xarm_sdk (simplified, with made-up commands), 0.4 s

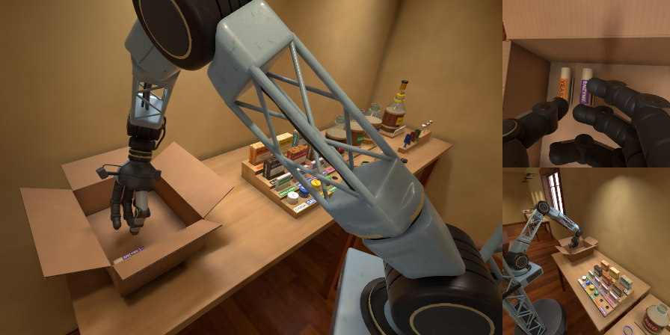R 735 -33 121, -4 46 -89, 90 -37 -23, 5, tips 0 -35 176, 30 8 177, 0 -6 165, -30 -26 136. Base. Camera 231 338 667, 32 -78 -54, -91 -40 5
arm.set_servo_cartesian([735.1, -32.5, 120.6, -165.6, -23.7, 62.0])
arm.set_gripper_position(31)
arm.move_thumb(0.0, -34.6, 175.9)
arm.move_index(30.3, 8.4, 176.9)
arm.move_middle(0.0, -5.9, 165.2)
arm.move_ring(-30.3, -26.2, 136.2)
base.move(0.0, 0.0, 0.0)

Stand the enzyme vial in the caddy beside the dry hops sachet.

arm.set_servo_cartesian([738.0, -30.5, 58.4, -165.7, -24.8, 65.5])
arm.set_gripper_position(33)
arm.move_thumb(0.0, -35.0, 175.9)
arm.move_index(30.3, 8.7, 176.6)
arm.move_middle(0.0, -5.2, 165.4)
arm.move_ring(-30.3, -26.4, 131.1)
